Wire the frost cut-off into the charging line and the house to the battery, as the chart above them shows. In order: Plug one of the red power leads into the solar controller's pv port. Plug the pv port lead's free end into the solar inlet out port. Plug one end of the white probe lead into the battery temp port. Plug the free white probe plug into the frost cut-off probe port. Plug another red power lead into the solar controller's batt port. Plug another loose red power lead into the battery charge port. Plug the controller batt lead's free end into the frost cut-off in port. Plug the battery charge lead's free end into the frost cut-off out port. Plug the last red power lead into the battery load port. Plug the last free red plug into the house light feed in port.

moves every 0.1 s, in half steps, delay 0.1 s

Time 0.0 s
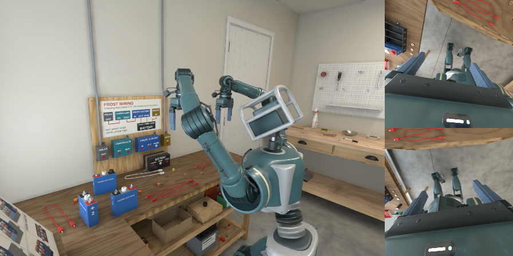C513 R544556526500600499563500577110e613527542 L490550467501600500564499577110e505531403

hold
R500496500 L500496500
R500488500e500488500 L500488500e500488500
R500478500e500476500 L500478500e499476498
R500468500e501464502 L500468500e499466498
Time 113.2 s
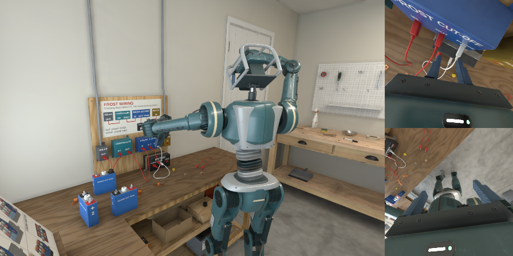C513 R580508590500600499597500526110e645479563 L442617602469593519552500585036e446566518

L593532521500448500500e541532578
L593532521500448500500
L594530523500448500500
L593530521500448500500
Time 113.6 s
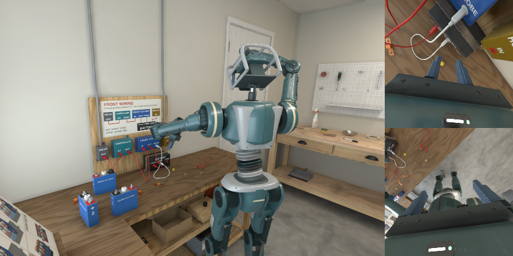C513 R580508590500600499597500526110e645479563 L462624607464593506516500599036e455573535

L593530521500446500500
L593532521500446500500
L593534521500448500500e578524558
L591538522503448501500e579520551
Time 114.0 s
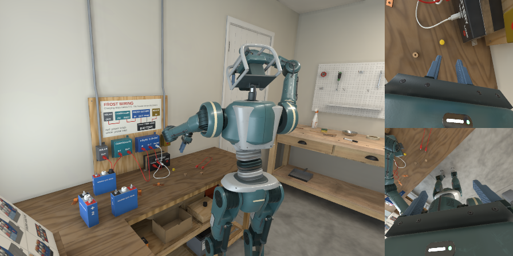C513 R580508590500600499597500526110e645479563 L482631612465593490475501597036e470581550

L585542520503450501500e582520543
L579546517500450500500e582518536
L567550516500454500500e577512530
L557554513502458499500
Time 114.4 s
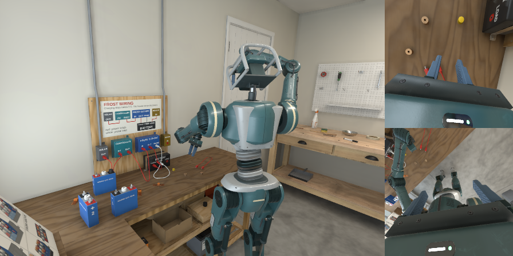C513 R580508590500600499597500526110e645479563 L501640617471593478440500580036e489585560

L539544509502468499500
L523530506502480499500
L511514503503490501500
hold
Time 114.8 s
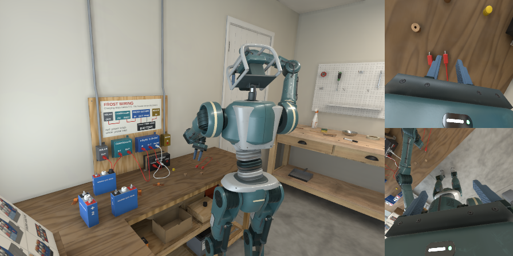C513 R580508590500600499597500526110e645479563 L511650619478593472422500563036e501587564

hold
hold
L502518499
L504538498
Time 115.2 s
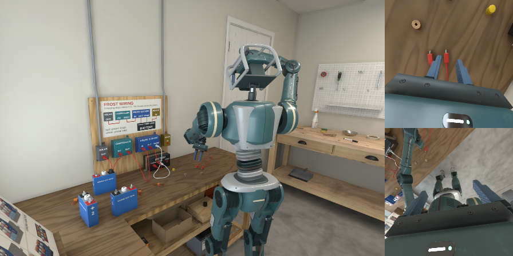C513 R580508590500600499597500526110e645479563 L511651619478593472421499562036e501587564

L504546498
L501544497
L501534497
L500522500500500500500
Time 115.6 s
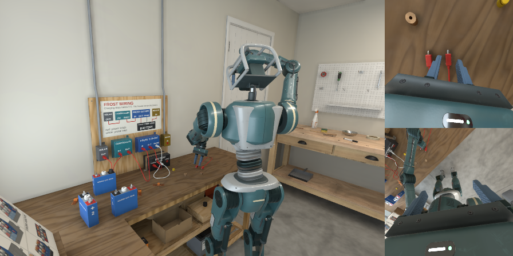C513 R580508590500600499597500526110e645479563 L511660618477593472421500562036e506589564

L501512502
hold
hold
L500498500500500500464
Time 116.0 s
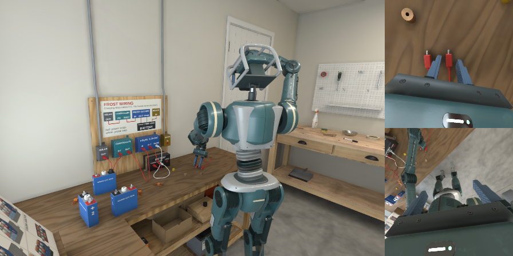C513 R580508590500600499597500526110e645479563 L512663618478593472422500562036e508589564

hold
hold
hold
hold
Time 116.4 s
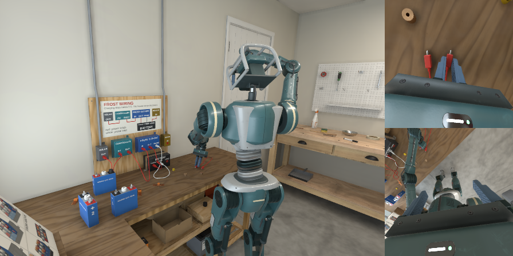C513 R580508590500600499597500526110e645479563 L512662618477593472422500562014e508589564

hold
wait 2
L496490502
L492476506500502500500
L478458518500508500500
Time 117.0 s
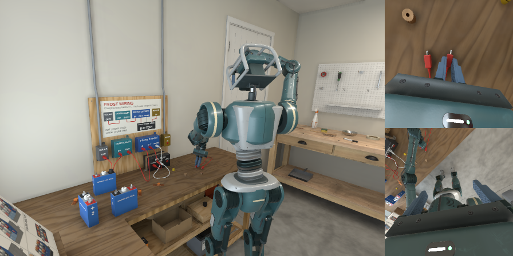C513 R580508590500600499597500526110e645479563 L511662618477593472422500562013e507589564

L461448530499514498500
L442446540499526498500
L424450540500538500500
L416456529501552502500
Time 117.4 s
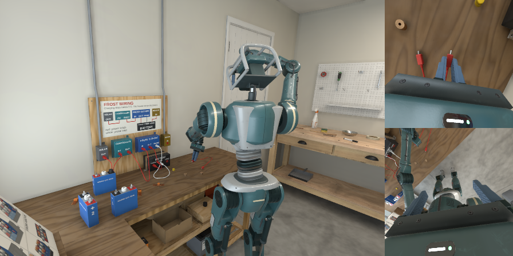C513 R580508590500600499597500526110e645479563 L503651624475593475429501571013e504583566

L417462514500562500500e418490478
L422468498500566500500
L431474485500568500500
L438482472500570500500
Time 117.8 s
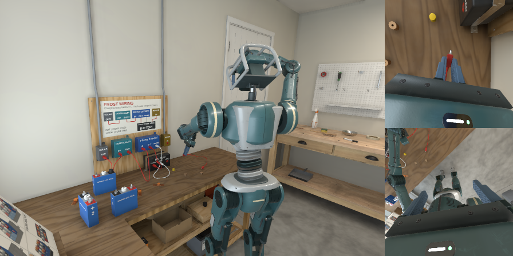C513 R580508590500600499597500526110e645479563 L485642628466593488467500594013e487580562

L442486467500570500500
L448492462497570499500
L452500457497570499500e421484424
L462518450500566500500e430484419
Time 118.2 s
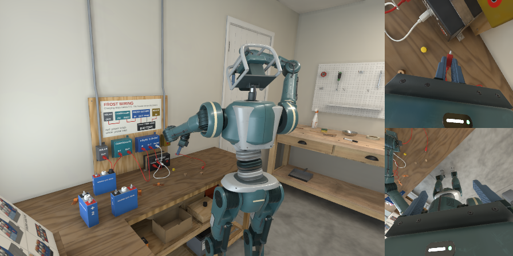C513 R580508590500600499597500526110e645479563 L472639621465593507520500598013e467580547

L470532448499562498500
L478546459499552498500
L480552475500542500500
L485542492500530500500
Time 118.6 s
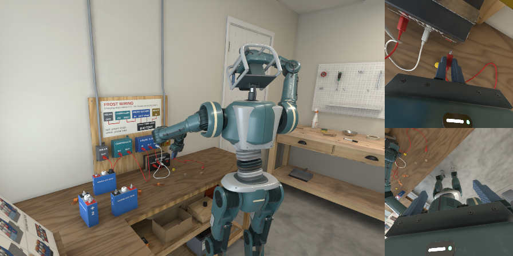C513 R580508590500600499597500526110e645479563 L465645611472593522562500579013e455578530

L488526504500518500500
L494512506
hold
L500500500500500500500
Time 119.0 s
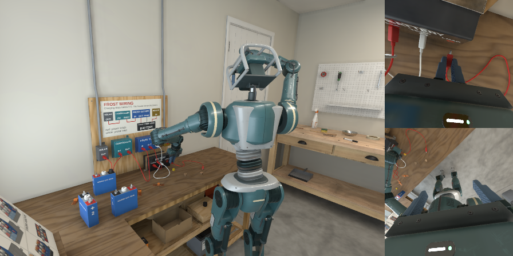C513 R580508590500600499597500526110e645479563 L462652610475593526573500568013e454579528

hold
L498500501
L488500504
L480502509
L477502512
L480502517
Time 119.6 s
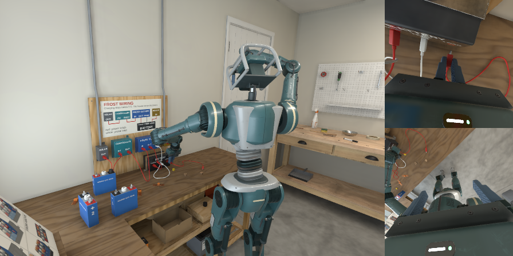C513 R580508590500600499597500526110e645479563 L460652611475593526573500568013e454579528

L483502518501502502500
L483500518
L480500522
L480500522
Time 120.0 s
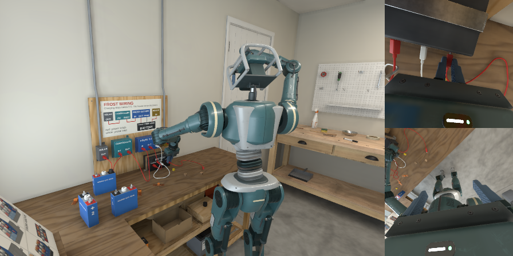C513 R581508590500600499597500526110e645479563 L457652613475594526574501568013e455579530

L484500517
hold
hold
hold
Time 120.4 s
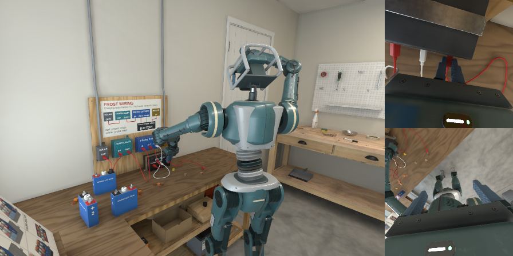C513 R581508589500600500597501526110e645479563 L456652614476594525574501567013e456579531

hold
hold
hold
hold
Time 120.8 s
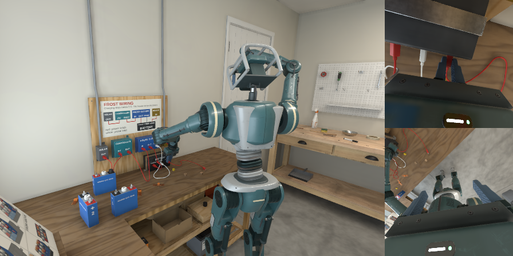C513 R581508589500600499597501526110e645479563 L456652614476594525574501567013e456579531

L493500508
L500500500
L501500497
hold
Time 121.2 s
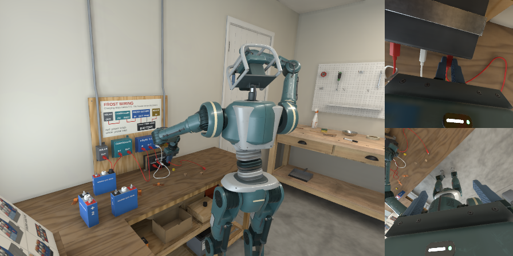C513 R580508590500600499597500525110e645479563 L456652614475593526574501568013e455579530

hold
hold
L502500499500498500518
hold
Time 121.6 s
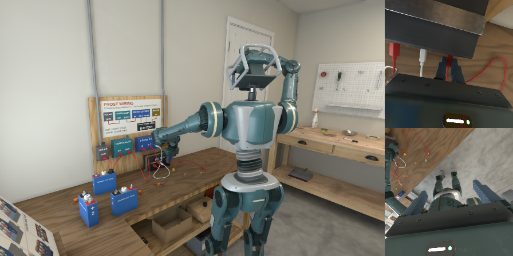C513 R580508590500600499597500525110e645479563 L456652614475593527574501567013e455580529

hold
hold
hold
hold
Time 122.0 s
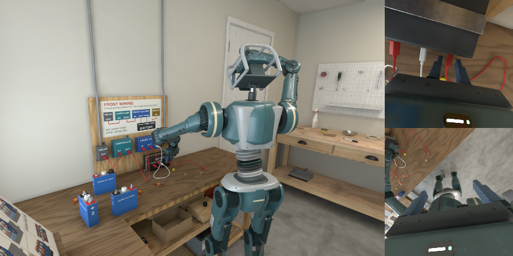C513 R580508590500600499597500526110e645479563 L457652614475593527573501568031e455580529

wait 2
L503488496500504500505
L511476494500508500500
L526466493500520500500
L540462495500536500500
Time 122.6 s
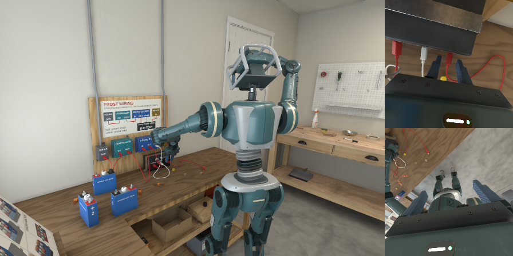C513 R580508590500600499597500526110e645479563 L457650613475593527575501566036e454579528

L551470498502552499500e484476486
L557482501503564501500
L560490502503568501500
L561494504502570499500
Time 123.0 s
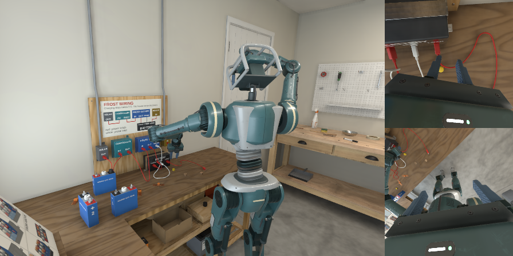C513 R580508590500600499597500526110e645479563 L468643613487593535594501534036e451574525

L561494504502570499500
L562494501502570499500
L562496501504572498500
L561494499504572498500
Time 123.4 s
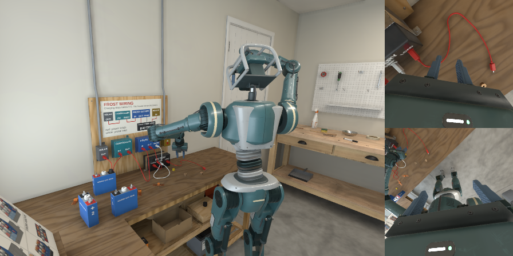C513 R580508590500600499597500526110e645479563 L480642614504592539599500489036e451573525

L561494499502572499500
L561494499501570497500
L560494498501570497500e514500531
L559494496503572496500e519502535
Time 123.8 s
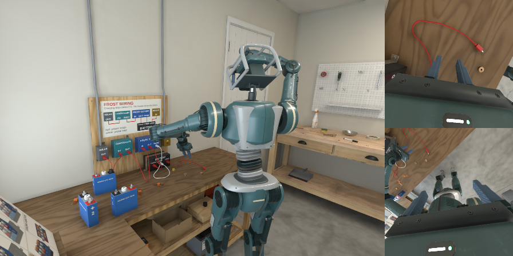C513 R580508590500600499597500526110e645479563 L494641614525591532579500439036e453574529

L556498495503572496500e523504540
L554500494501572497500
L551502493501572497500
L547504495501570497500
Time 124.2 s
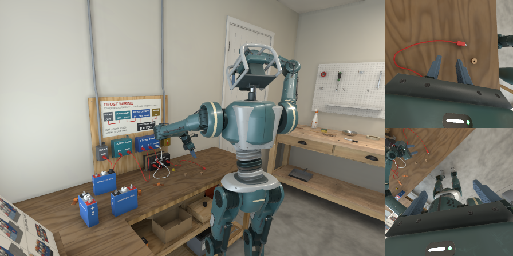C513 R580508590500600499597500526110e645479563 L508640613541590513530499405036e458575538

L545508494501570497500
L542512494501572497500
L537518494501570497500
L533522494501570497500
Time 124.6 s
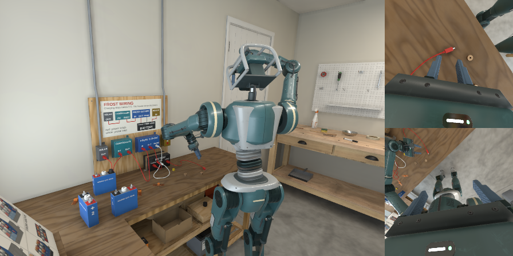C513 R580508590500600499597500526110e645479563 L518642611544589489477500403036e468577549

L528528494499568498500
L520530496499562498500e566504544
L514526497499548498500e553500531
L508518498500530500500e534500518
